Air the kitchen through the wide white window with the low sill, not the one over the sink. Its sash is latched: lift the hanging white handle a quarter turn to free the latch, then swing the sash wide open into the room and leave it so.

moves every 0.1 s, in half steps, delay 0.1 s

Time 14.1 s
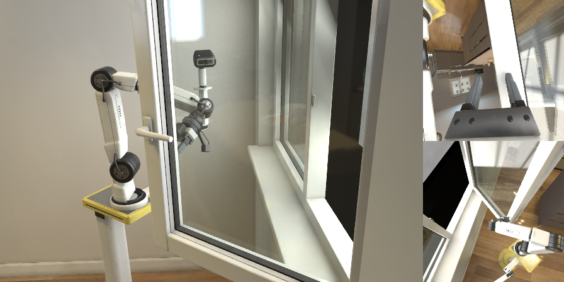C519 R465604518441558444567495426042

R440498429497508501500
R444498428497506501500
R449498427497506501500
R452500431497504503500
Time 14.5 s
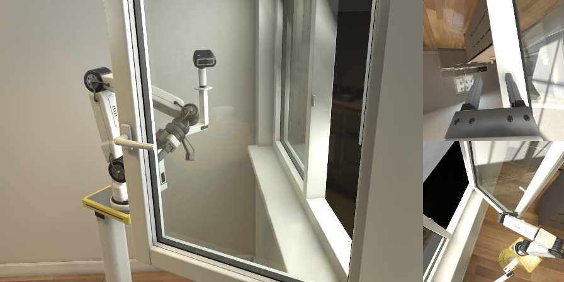C519 R452604503437556446562495422042

R458500433497504503500
R463498434496504501500
R468498438
R471498442497500501500
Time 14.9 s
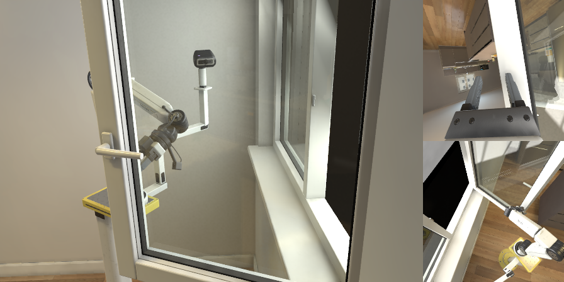C519 R443604489435554447560494420042

R473500444497500501500
R475500449497502501500
R480500453496502501500
R483500456
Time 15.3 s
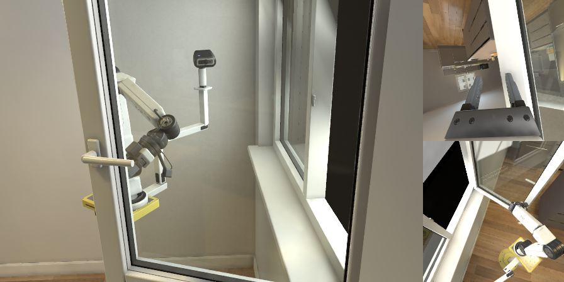C519 R437604477434553447559493419042

R484500461
R485498465497500501500
R487498470
R490500473
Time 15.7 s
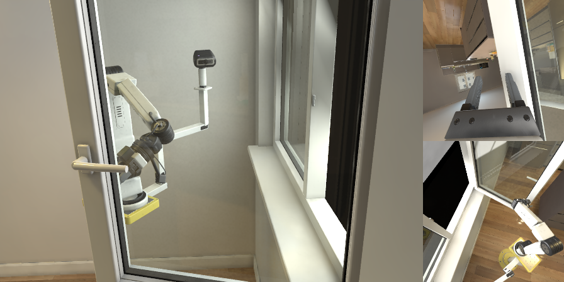C519 R433603469433552446559492419042

R493500478498498499500
R493500483
R497500490
hold
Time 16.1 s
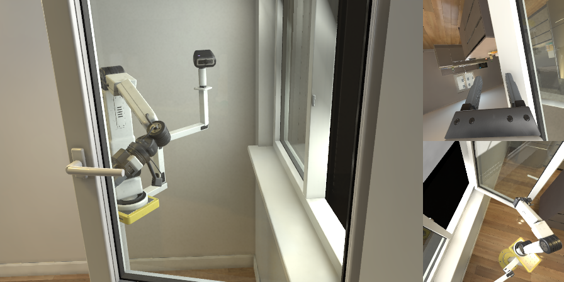C519 R432604465434551445559491420042

R500500500
hold
R501500503
R509496516
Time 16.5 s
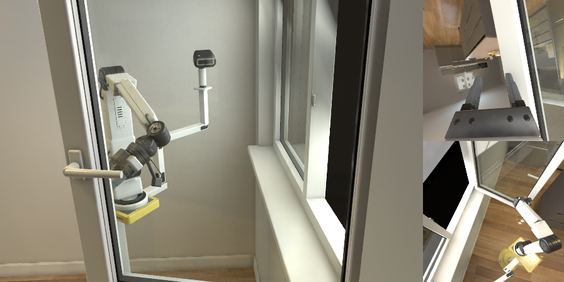C519 R432603465434551445559491420042

R519488532
R530482553
R540476569
R542476574
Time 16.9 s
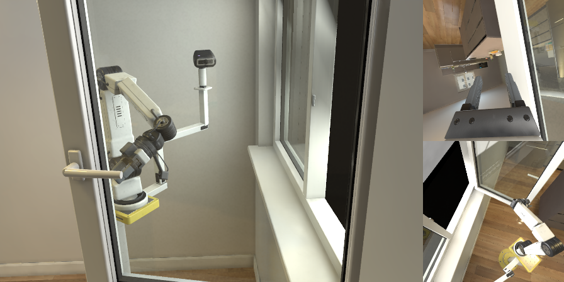C519 R437601473434551445559491420042

R538478568
R528484554
R519488536
R511494518
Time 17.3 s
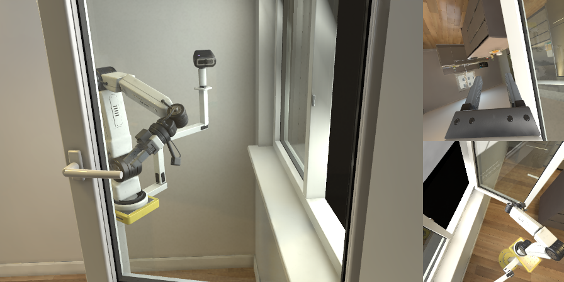C519 R444596486434551445559491420042

hold
hold
hold
hold
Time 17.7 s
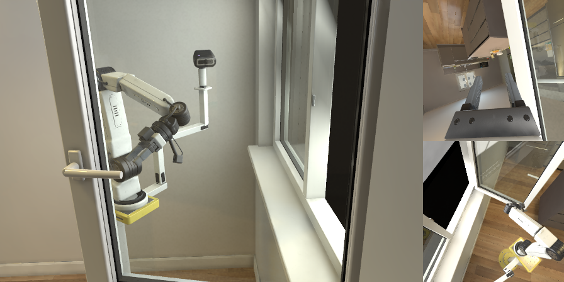C519 R445596488434551445559491420042

hold
hold
hold
hold
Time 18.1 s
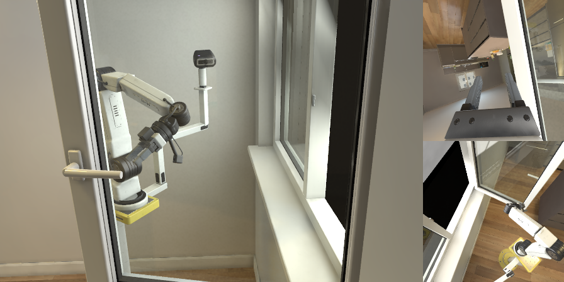C519 R445596488434551445559491420042

hold
hold
hold
hold
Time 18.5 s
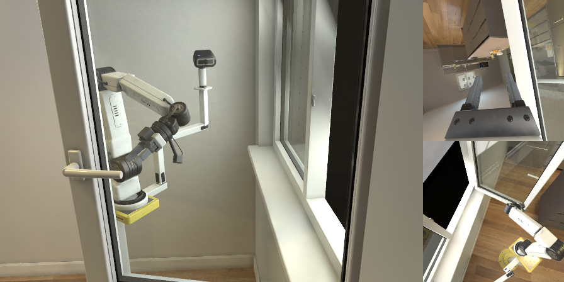C519 R445596488434551445559491420042

done
